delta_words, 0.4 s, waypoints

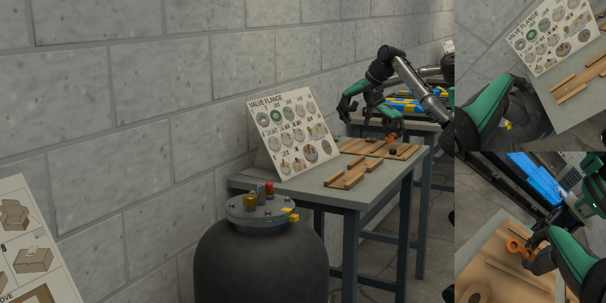R 658 515 2125, 0 100 0, 83 0 -55, 23, tips 15 28 124, 24 65 126, 6 66 125, -10 43 56, -22 41 51. L 385 336 1600, 1 100 0, 81 -1 -58, 44, tips 15 -17 125, 24 -76 125, 6 -77 125, -10 -40 66, -22 -39 60. Base. Camera 567, -1 26 97, 100 3 0

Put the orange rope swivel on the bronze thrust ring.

R right 15 up 40 near 15 ccw 31 close 15t502521493i498490497m500491496r500500500l500500500 L right 1 down 1 tipaway 0 close 1t500500500r500500500l500500499 B500500500
